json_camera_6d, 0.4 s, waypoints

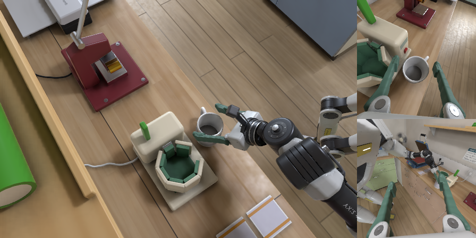R 412 -435 703, -8 99 -13, -97 -11 -23, 124. L 93 9 826, -59 -14 80, 61 -73 32, 100. Camera 869, -1 -41 -91
{"right": {"position": [0.412, -0.435, 0.703], "rotation": [0.239, -0.103, -0.966, -0.968, -0.109, -0.228], "gripper": 0.124}, "left": {"position": [0.093, 0.009, 0.826], "rotation": [-0.537, -0.670, -0.513, 0.606, -0.729, 0.319], "gripper": 0.100}}

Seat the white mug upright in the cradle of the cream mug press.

{"right": {"position": [0.412, -0.435, 0.703], "rotation": [0.240, -0.103, -0.965, -0.967, -0.109, -0.228], "gripper": 0.124}, "left": {"position": [0.091, 0.008, 0.824], "rotation": [-0.712, -0.393, -0.581, 0.170, -0.900, 0.401], "gripper": 0.100}}
